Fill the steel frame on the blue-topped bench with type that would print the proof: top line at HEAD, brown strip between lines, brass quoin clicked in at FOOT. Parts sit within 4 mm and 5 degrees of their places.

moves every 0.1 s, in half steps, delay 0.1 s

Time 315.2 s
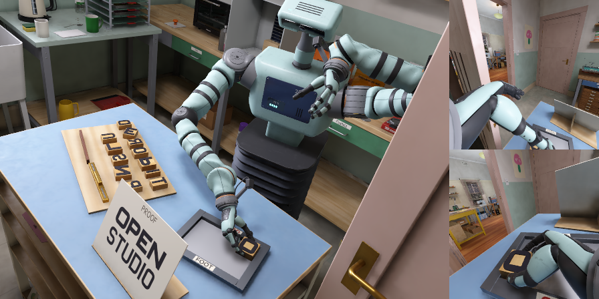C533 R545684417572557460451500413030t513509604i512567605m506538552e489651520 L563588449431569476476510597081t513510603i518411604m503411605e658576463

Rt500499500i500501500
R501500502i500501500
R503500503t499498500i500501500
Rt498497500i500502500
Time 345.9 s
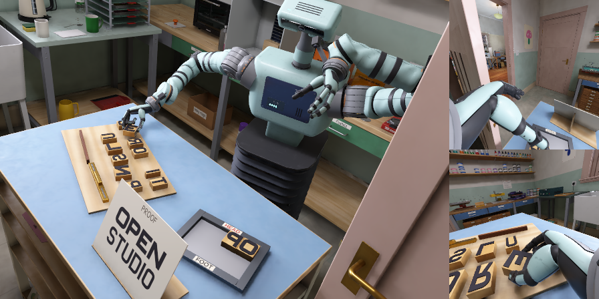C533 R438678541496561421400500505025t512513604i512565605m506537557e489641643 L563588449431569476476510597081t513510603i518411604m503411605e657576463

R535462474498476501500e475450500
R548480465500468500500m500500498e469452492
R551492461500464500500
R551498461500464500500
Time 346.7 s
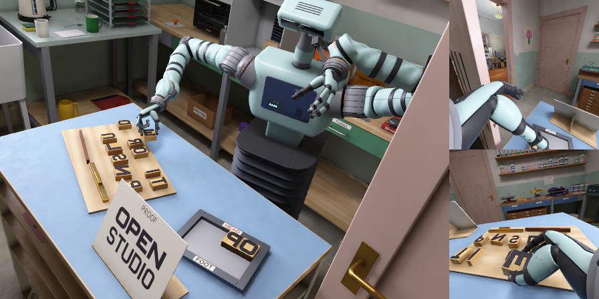C533 R459674524534561428410500457025t512513605i512564605m506538553e475625635 L563588449431569476476510597081t513510603i518411604m503411605e657576463

R553498460500462500500
R554498458498462500500
R552496457498464500500
R552496457500464500500
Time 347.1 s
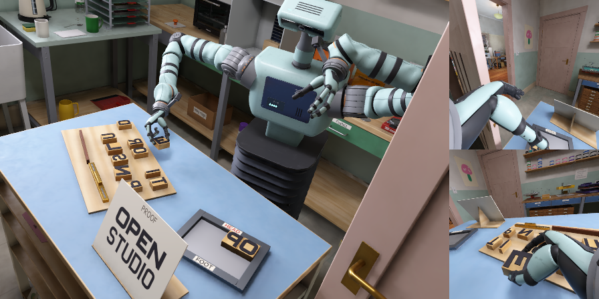C533 R472674515553561440425499434025t512513605i512564605m506538552e466620625 L563588449432569476476510597081t513510603i518411604m503411605e657576463

R552498457500462500500
R552498457500464500500
R547496462500468500500
R541494467500470500500
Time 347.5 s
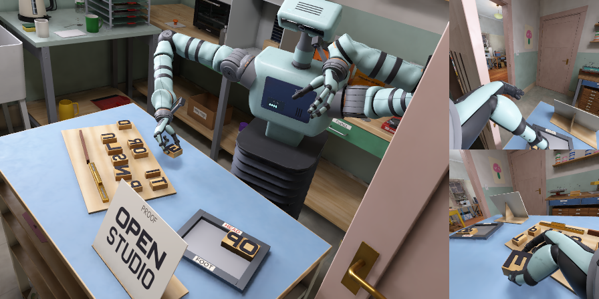C533 R483674506567560456446499416025t512513605i512564605m506538552e457615609 L563588449432569476476510597081t513510603i518411604m503411605e657576463

R539496468500470500500
R541496467500472500500
R543494467502472500500e482492434
R548496465501468502500e484496424
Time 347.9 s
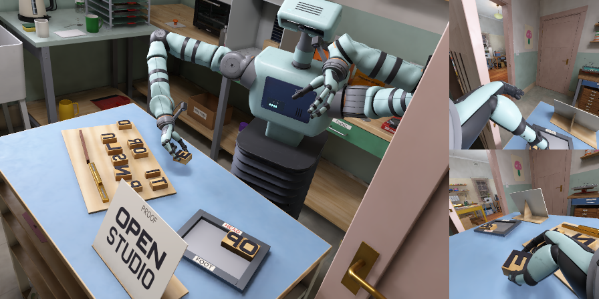C533 R491674500574560470462499407025t512513605i512564605m506538552e454612598 L563588449432569476476510597081t513510603i518411604m503411605e657576463

R551498459500464502500
R554496456500464500500
R556498456501464502500
R556496456500464502500
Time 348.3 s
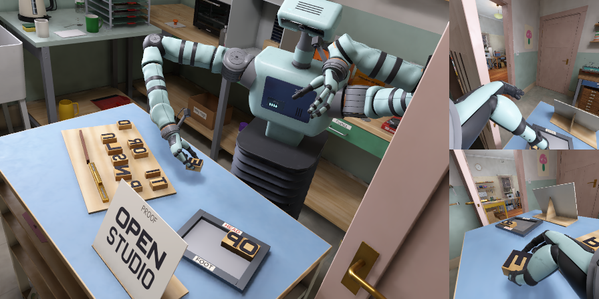C533 R504674490579561494492500400025t512513605i512564605m506538552e450611575 L563588449432569476476510597081t513510603i518411604m503411605e658576463

R556496456500464500500
R556496456500464500500
R556498456500464502500
R556498456500464502500
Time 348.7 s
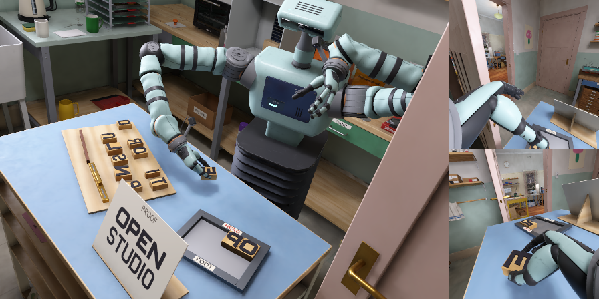C533 R516675481578561516521500402025t512513605i512564605m506538552e453613555 L563588449432569476476510597081t513510603i518411604m503411605e658576463

R558496457498466500500
R558496457498466500500
R558498459500464500500e546524415
R558498459500464500500e554526417
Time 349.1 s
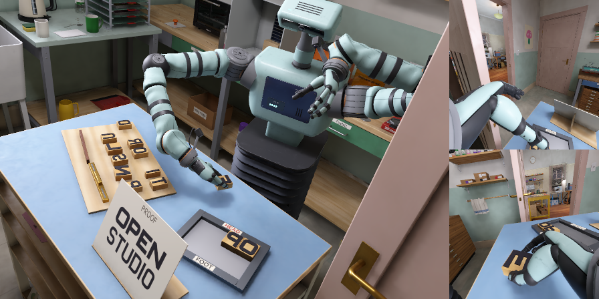C533 R528675471570561537547500412025t512513605i512564605m506538552e462617536 L563588449431569476476510597081t513510603i518411604m503411605e658576463

R556498458500466502500e562522418
R551498461500470502500e563518427
R545498468498474500500e563514437
R532496479498482500500e548510456
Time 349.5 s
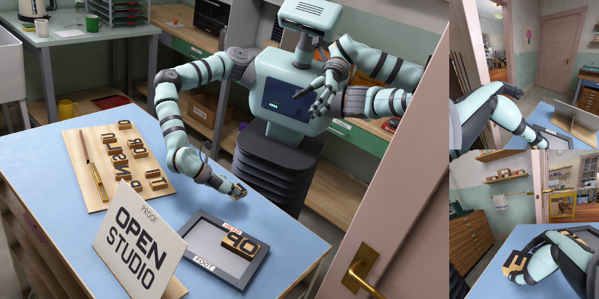C533 R539675463559561553567500426025t512513605i512564605m506538552e475621519 L563588448431569476476510597081t513510603i518411604m503411605e658576463

R521496491500490500500
R511496497500494500500
R504496499
R502498500498500501500
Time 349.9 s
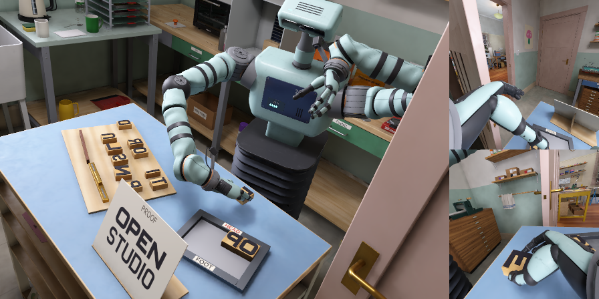C533 R542675461556561557571500430025t512513605i512564605m506538552e480622516 L564588449431569476476510597081t513510603i518411604m503411605e658576463

hold
hold
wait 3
R497498503
R497498505
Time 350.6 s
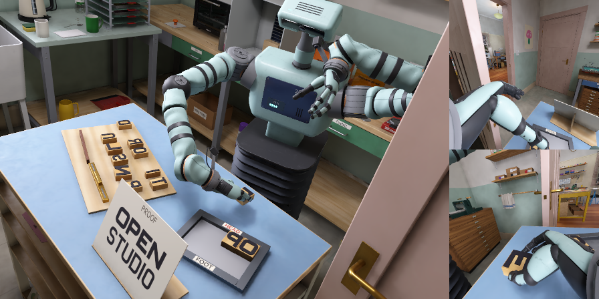C533 R542675461556561556571500430025t512513605i512564605m506538552e479622516 L563588449431569476476510597081t513510603i518411604m503411605e658576463

hold
hold
hold
R501512502500498500500
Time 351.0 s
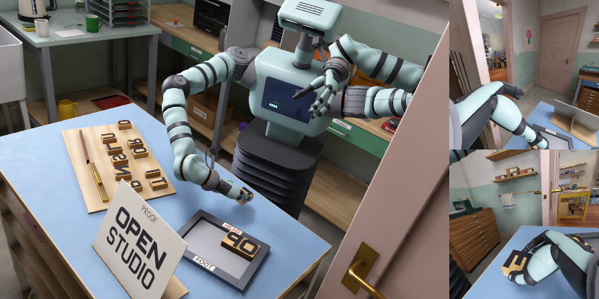C533 R542675461556561556571500430025t512513605i512564605m506538552e479622516 L563588449431569476476510597081t513510603i518411604m503411605e658576463

R501528502
R501536502
R501538502
R501530502
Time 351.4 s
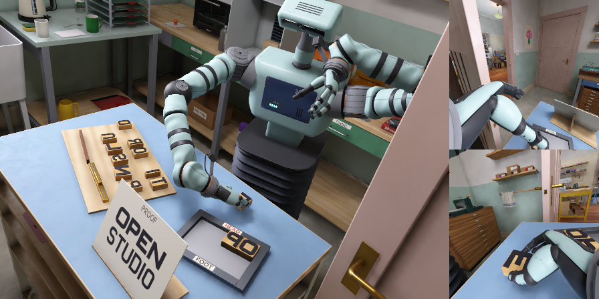C533 R542683461555561557572500430025t512513605i512564605m506538552e482627515 L563588449431569476476510597081t513510603i518411604m503411605e658576463

R501518502500500500500t501512498i502490498
R499508504t500504500i500497500
R499504504t500499500i500501500
Rt500498500
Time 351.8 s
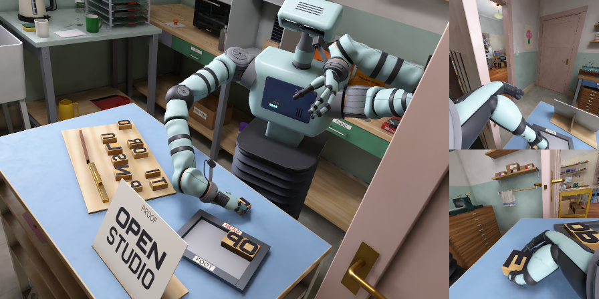C533 R542686461555561557572500430027t513512605i512566605m506538552e483629515 L564588449431569476476510597081t513510603i518411604m503411605e658576463

Rt500498500i500501500
R501498502t500498500i500502500
Rt500496500i500504500m500500502
Rt500497500i500504500m500500504
Rm500498507
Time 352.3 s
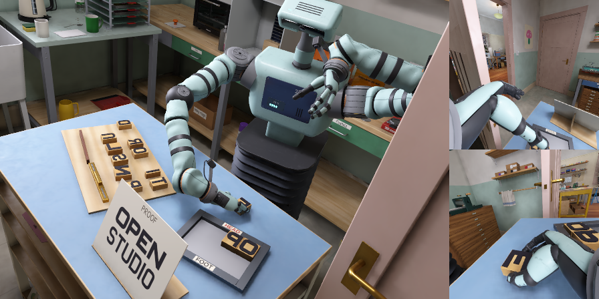C533 R542687461555561557572500430032t513509605i512569605m506538553e483629514 L563588449431569476476510597081t513510603i518411604m503411605e658576463

Rm500499508
hold
hold
Re511484490
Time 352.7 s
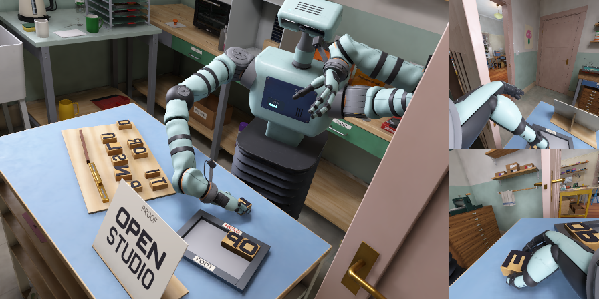C533 R542687461555561557572500430033t513508605i512571605m506536561e483629514 L563588449431569476476510597081t513510603i518411604m503411605e658576463

Re519464480
Re527458476
Re531460475
Re535464476
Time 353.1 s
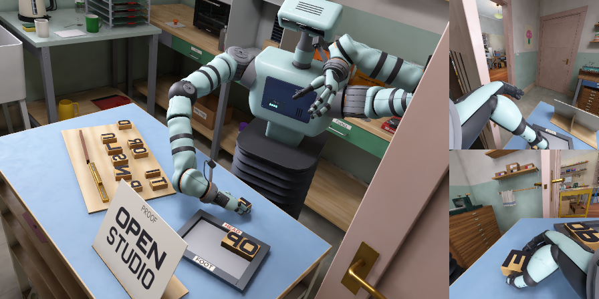C533 R542687461555561557572500430033t513508605i512571605m506537562e488620510 L563588449431569476476510597081t513510603i518411604m503411605e658576463

Re539468477
Re543472478
Re547478477
Re537486484
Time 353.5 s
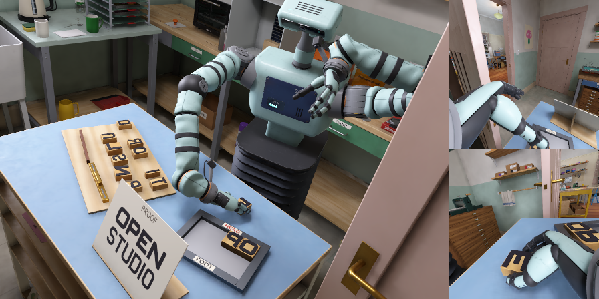C533 R542687461555561557572500430033t513508605i512571605m506537562e496613505 L563588449431569476476510597081t513510603i518411604m503411605e658576463

hold
hold
hold
R499480504
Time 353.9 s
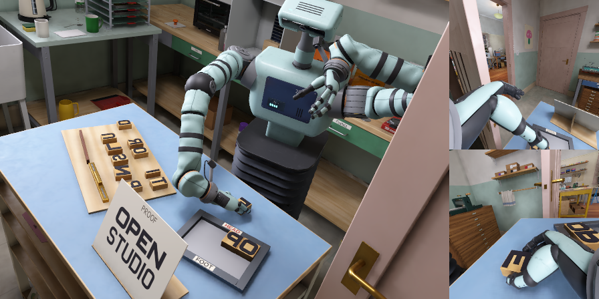C533 R542687461555561557572500430033t513508605i512571605m506537562e498612504 L564588449431569476476510597081t513510603i518411604m503411605e658576463

R499466504500502500500e481480510
R497464505497512503500e465466518
R494468509492522508500t500497500i500503500e454454526
R495476511491528510500t500496500i500504500e448458534
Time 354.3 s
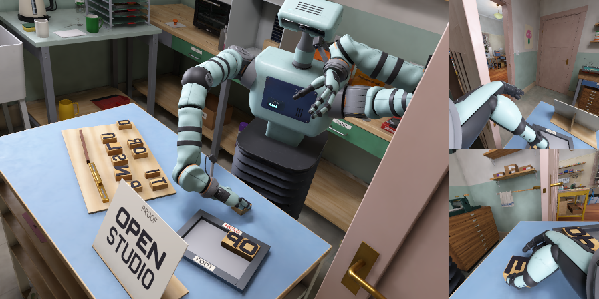C533 R542681461557563552567500426033t513508605i512571605m506537562e491603508 L564588448431569476476510597081t513510603i518411604m503411605e658576463

R495484511491532512500e445468540
R493488511490532514500e449476539
R495490511492532515500
R496490509493534513500
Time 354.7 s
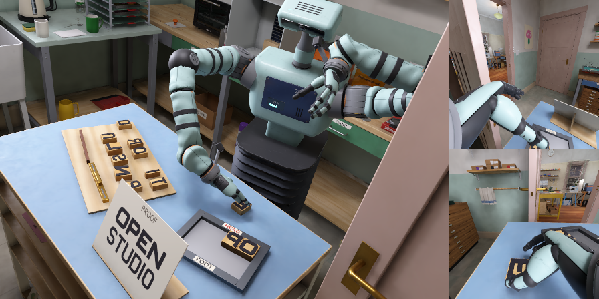C533 R541678463561572533547500412039t512504605i512575605m506537562e480597517 L563588449431569476476510597081t513510603i518411604m503411605e658576463

R496490509493534513500
R497492512495534513500
R498494510497534514500
R496494509498536510500
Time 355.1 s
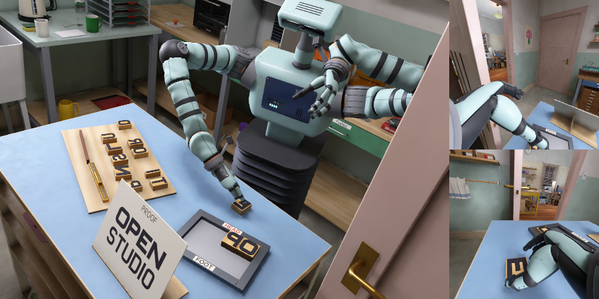C533 R540677464560579513522500403039t512504605i512575605m506537562e471597525 L564588449431569476476510597081t513510603i518411604m503411605e658576463

R495496511499536506500
R493498511500536502500
R493498511500536498500
R495498511499536496500
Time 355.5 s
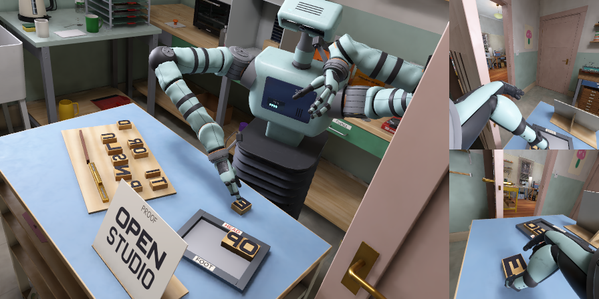C533 R539677465558581497495500400039t512504605i512575605m506537562e463610533 L563588449431569476476510597081t513510603i518411604m503411605e658576463

R496500509498536491500
R496500509495536488500
R496502509493534486500
R496502509494532484500e498556518
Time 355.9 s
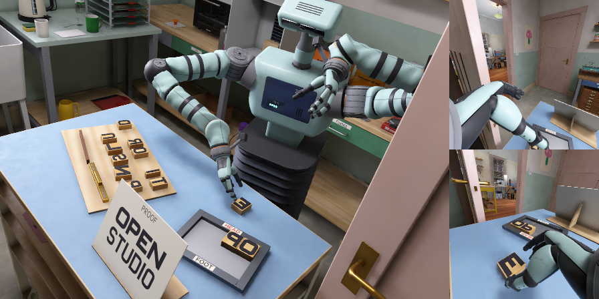C533 R537677466561577479468500405039t512504605i512575605m506537562e460624539 L563588449431569476476510597081t513510603i518411604m503411605e658576463

R498502510493532486500
R500502510491534485500e507576522
R500504510491534485500e513594532
R500504510490530489500e519592532
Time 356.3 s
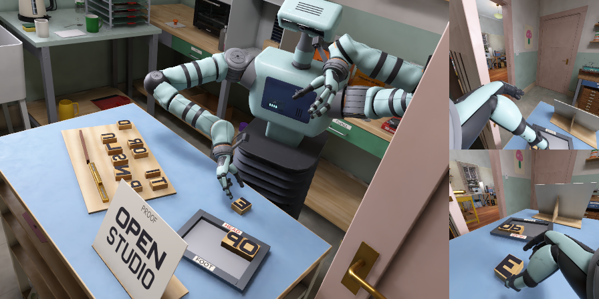C533 R536677467561568460445500417039t512504605i512575605m506537562e461639544 L563588449431569476476510597081t513510603i518411604m503411605e658576463

R498502508492526492500e522582528
R500500506494518492500e519564521
R501500504495512495500
R501500502496508499500
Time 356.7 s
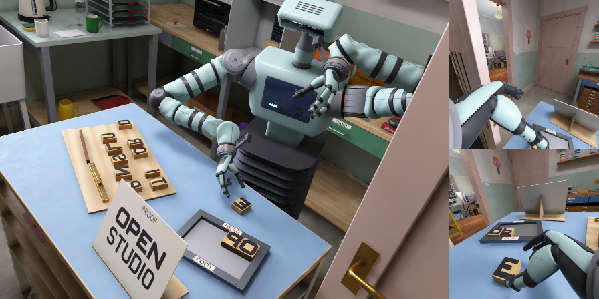C533 R536678468558562446431501427039t512504605i512575605m506537562e465653549 L563588449431569476476510597081t513510603i518411604m503411605e658576463

hold
R501498502
hold
hold
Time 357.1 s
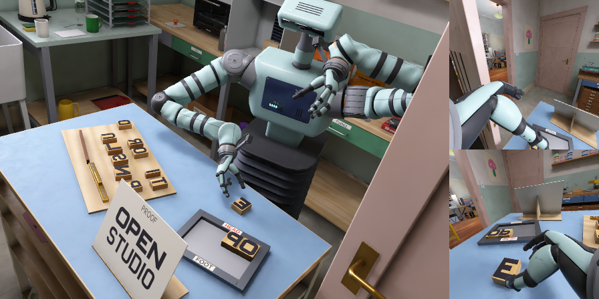C533 R536678468556561444430500429039t512504605i512575605m506537562e465654549 L563588449431569476476510597081t513510603i518411604m503411605e658576463

hold
hold
R502498500
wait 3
R512504493500498500500e515520500
R523514481500496500500e528538497
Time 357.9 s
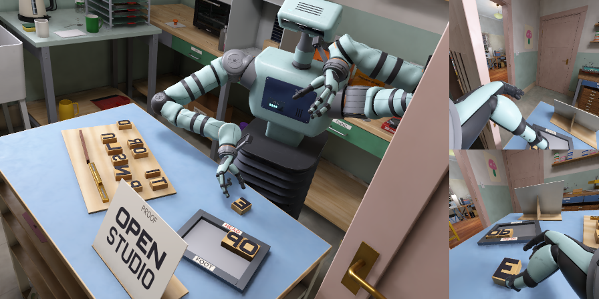C533 R536678468556561444430500429039t512504605i512575605m506537562e466654549 L563588449431569476476510597081t513510603i518411604m503411605e658576463

R528520478500496500500e534542494
R528522480500496500500t500502500i500498500e534540496
R517522488t500504500i500495500e526534502
R507522498t500504500e516526510
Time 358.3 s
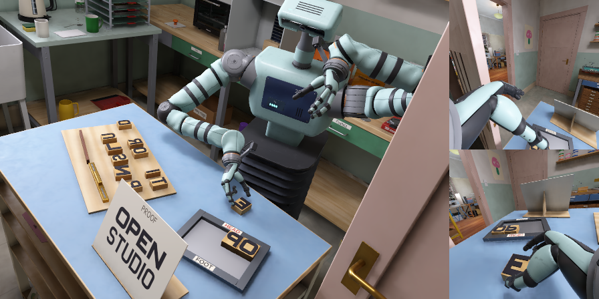C533 R542684463558561446432500426038t512505605i512574605m506537562e474664548 L563588449431569476476510597081t513510603i518411604m503411605e658576463

R502512500t500504500i500495500
R501502502t500503500i500495500
Rt500503500i500495500
Rt500499500i500499500
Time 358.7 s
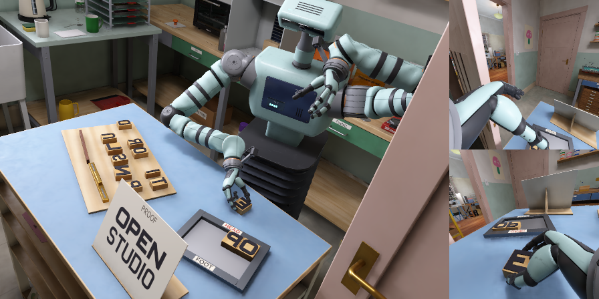C533 R543686463558561446432500426032t513508605i512569605m506537562e475666549 L563588449431569476476510597081t513510603i518411604m503411605e658576463

Rt500505500i501494500
Rt500511499i501489499m500500497
R500494502t501514498i502487498
R500480502i501488498
R498464500t501515498i501485498m500500497
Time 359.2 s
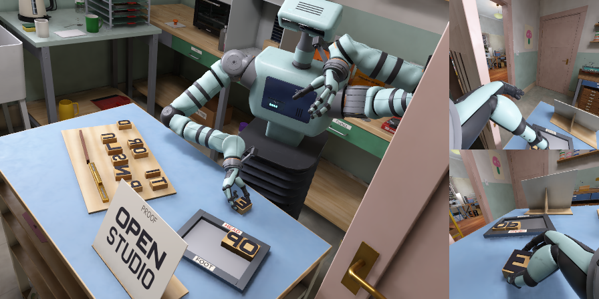C533 R542686463558561446432500427030t513509604i513567605m506537559e475666549 L563588449431569476476510597081t513510603i518411604m503411605e658576463

R493450488498496500500
R483446471500492500500m500500497e476452473
R466458446500488500500e469436468
R451478424500484500500m500500497e470432470
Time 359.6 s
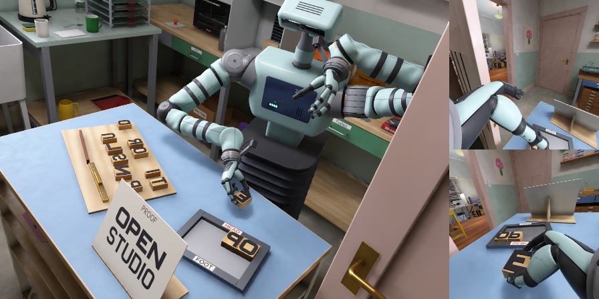C533 R538675456561561450436500423029t513510604i512567605m506537556e470656544 L564588449431569476476510597081t513510603i518411604m503411605e658576463

R443490414500482500500e477434468
R443496416500482500500e486436466
R449500425500482500500e497444464
R456504437498486500500m500501499e503452464
